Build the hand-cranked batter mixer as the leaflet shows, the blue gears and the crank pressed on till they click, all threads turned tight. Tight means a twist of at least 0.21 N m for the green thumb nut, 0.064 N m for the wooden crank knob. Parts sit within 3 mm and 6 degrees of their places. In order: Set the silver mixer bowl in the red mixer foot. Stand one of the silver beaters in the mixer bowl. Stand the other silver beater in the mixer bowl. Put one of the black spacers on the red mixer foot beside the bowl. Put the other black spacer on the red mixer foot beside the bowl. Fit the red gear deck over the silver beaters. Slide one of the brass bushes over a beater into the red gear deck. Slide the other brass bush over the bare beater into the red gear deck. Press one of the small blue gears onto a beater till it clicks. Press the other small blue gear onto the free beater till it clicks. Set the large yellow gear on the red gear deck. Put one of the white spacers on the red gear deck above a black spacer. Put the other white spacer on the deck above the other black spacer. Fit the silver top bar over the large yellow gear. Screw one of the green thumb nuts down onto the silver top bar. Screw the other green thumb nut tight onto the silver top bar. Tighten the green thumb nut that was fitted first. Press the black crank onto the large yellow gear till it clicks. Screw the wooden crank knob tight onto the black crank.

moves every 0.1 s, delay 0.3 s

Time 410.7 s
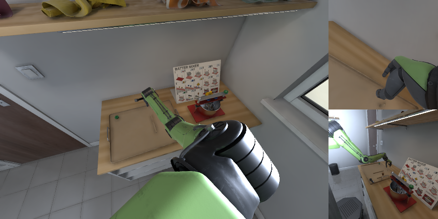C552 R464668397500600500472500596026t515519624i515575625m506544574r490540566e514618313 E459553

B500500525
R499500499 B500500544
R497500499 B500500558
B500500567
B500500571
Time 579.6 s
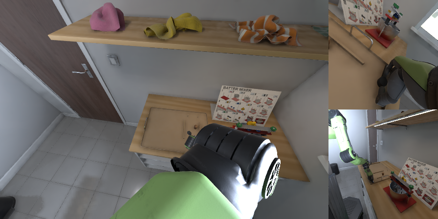C552 R566702312500600500600500499023t516520606i517574607m506544574r490540566e581617263 E459553

Rt500504500i500496501
Rt500502500i500495501
hold
Rt500501500i500495500
Rt500502499i500495500
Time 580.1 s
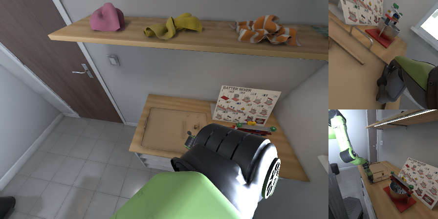C552 R566702312500600500600500499017t517525607i517571607m506544574r490540566e581617263 E459553

Ri500495500
Rt500498500i501495501
Rt500499500i500500501
Rt501505499i501497499m500500499r500500499
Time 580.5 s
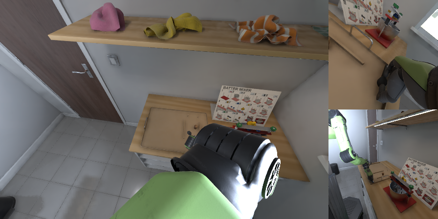C552 R566702312500600500600500499013t517526606i517565607m506544574r490540566e581617263 E459553

Ri500497498m500500497r500500497
Rt500504499i500497499
Rt500504498i500496498m500500497r500500497
Ri501495498m500500497r500500497
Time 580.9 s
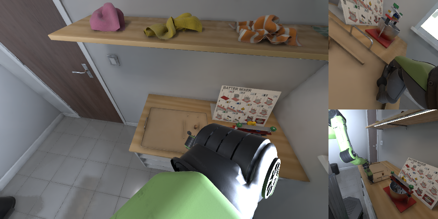C552 R566702312500600500600500499013t517526607i518564608m506544574r490540566e581617263 E459553

Rt500504498i501494497m500500497
hold
R500495501500498500500t500505498i501492497m500500498r500501498
R500483502500494500500
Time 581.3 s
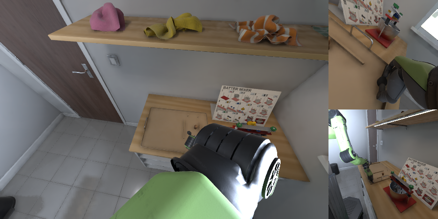C552 R566702312500600500600500499012t517527606i517565607m506544570r490540562e581617263 E459553

R497471509500490499500t500508497i502490496m500501498
R493463520500487497500
R489462530500487496500t500510496i502489495m500500498r500501498
R486465538500487496500
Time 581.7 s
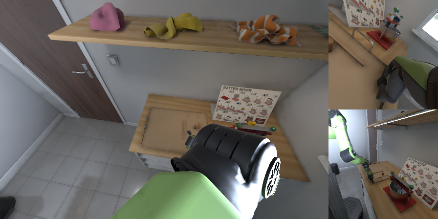C552 R566698312500600500600500505012t518527607i517565608m506544567r490541560e583616263 E459553

R485469542500489496500t500511495i502487494m500500498
R485472545501490496500
R485474546501492497500t501513494r500501499
R486475546501494497500
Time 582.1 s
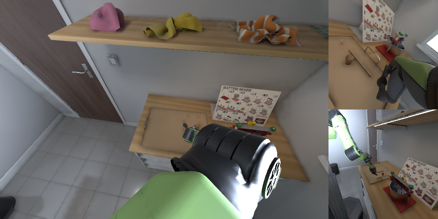C552 R561683325505600501597495523012t517527607i517565608m506544565r490542558e586612271 E459553

R486476547501495497500
R487477547501497498500i503486493m500501499r500500499
R487477547501498499500
R487477547500498499500
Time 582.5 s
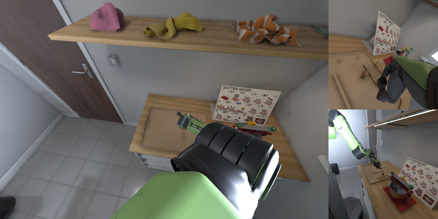C552 R555673344510599502594490532012t517527607i517565608m506544564r490543557e582614284 E459553

R488477548500498500500
R488477548500498501500
R489478548500498502500
R489478548500497503500
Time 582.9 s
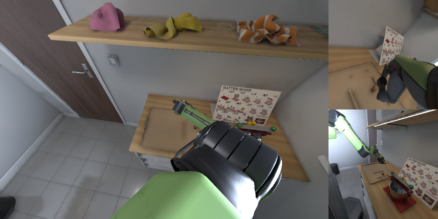C552 R550664363511599503593488536013t517527607i518565608m506545563r490543556e573615297 E459553

R490478546500496503500
R490478545500495504500
R491479542500494504500
R492481538500494503500
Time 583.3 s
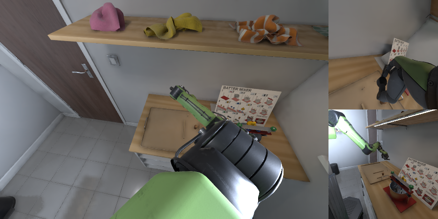C552 R545655383508600502592491539013t517527607i519565608m506545563r490543556e563613310 E459553

R494484532500494503500
R496487527500494502500
R497489521500494502500
R498491516499495501500
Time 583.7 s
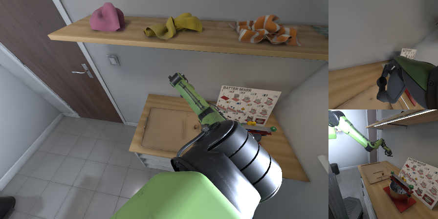C552 R541647399503600502589496546013t517527607i519565608m506545563r490543556e554608321 E459553

R499495510
hold
R500499500
hold
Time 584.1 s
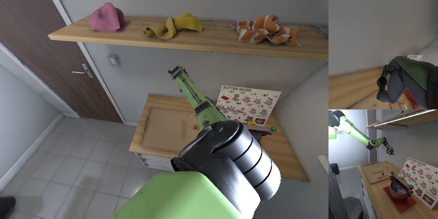C552 R540643408501600500585499553013t517527607i519565608m506545563r490543556e550604326 E459553

hold
hold
hold
B500500494
B500500482
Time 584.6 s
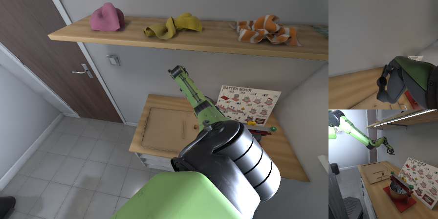C552 R540642408501600501585499553013t517527607i519565608m506545563r490543556e549603327 E459553

B500500468
R502500500 B500500455
R502500500 B500500444
B500500434
B500500428
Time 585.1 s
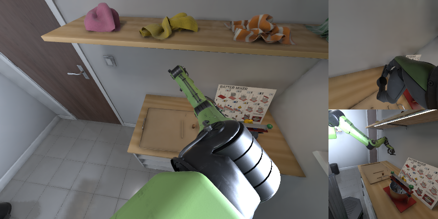C552 R540642408501600501585499553013t517527607i519565608m506545563r490543556e550603327 E459553

B500500422
R501499499 B500500419
B500500418
B500500419
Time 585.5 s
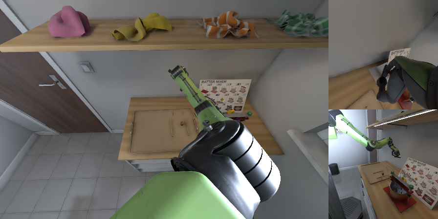C552 R540643408501600501585499553013t517527607i519565608m506545563r490543556e549603327 E459553

B500500423
B500500429
B500500438
R499500500 B500500447
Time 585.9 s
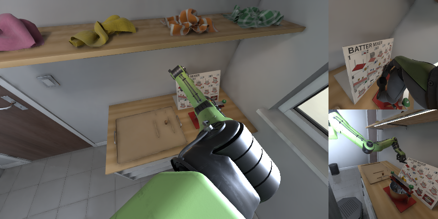C552 R540643408501600501585499552013t517527607i519565608m506545563r490543556e549603327 E459553

B500500459
B500500472
R498499499 B500500485
R497499499
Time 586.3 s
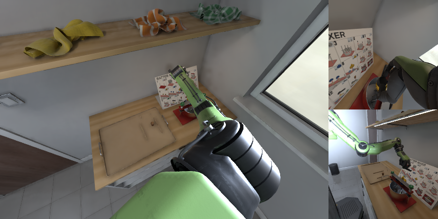C552 R540643408501600501585499553013t517527607i519565608m506545563r490543556e549603327 E459553

hold
hold
hold
hold
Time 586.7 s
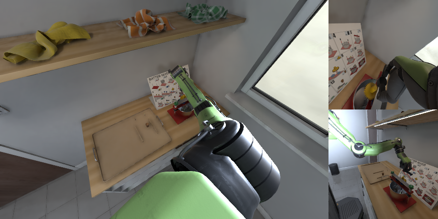C552 R540643408501600501585499553013t517527607i519565608m506545563r490543556e549603327 E459553

R504508499500502500500
R507515498500504500500
R506519498
R502516498500500500500
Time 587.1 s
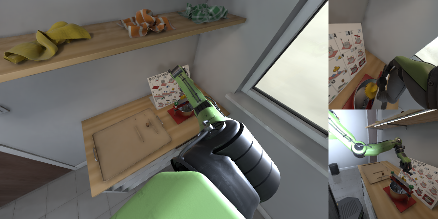C552 R540643408501600501585499553013t517527607i519565608m506545563r490543556e549603327 E459553

R500510499
hold
hold
hold
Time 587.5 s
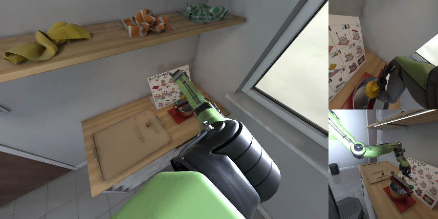C552 R542650407500600500586500550013t517527607i519565608m506545563r490543556e549605326 E459553

R499507499501501501500
R499515499502501502500
R499518499501500501500
R500513500501498500500
R500507500500498500500
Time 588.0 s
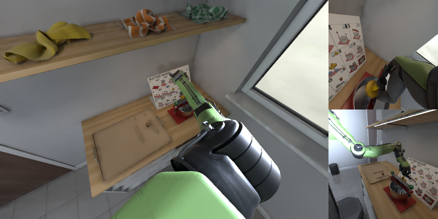C552 R542651408499600501587500550013t517527607i519565608m506545563r490543556e549605325 E459553

hold
hold
R499500499500499500500
R499501499500498499500
